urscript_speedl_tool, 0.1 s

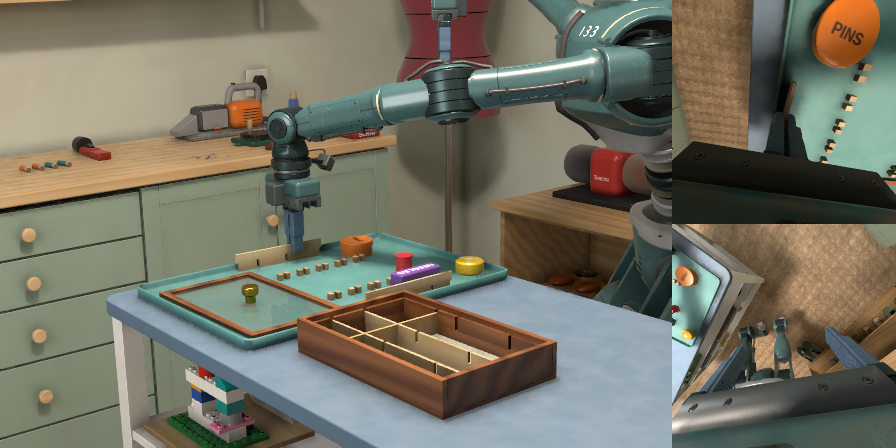R 207 173 2057, 0 100 0, 7 0 100, 110. L -87 462 1747, 0 100 0, 55 0 -84, 3. Base. Camera 495, -1 24 97, 100 3 0

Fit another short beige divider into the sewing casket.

speedl(in_tool([0.000, 0.000, 0.000, 0.00, 0.00, 0.00]), a=5) # right
rq_move(0) # right
speedl(in_tool([0.001, 0.000, -0.079, 0.00, 0.00, 0.00]), a=5) # left
rq_move(255) # left
set_base([0.000, 0.000, 0.00])
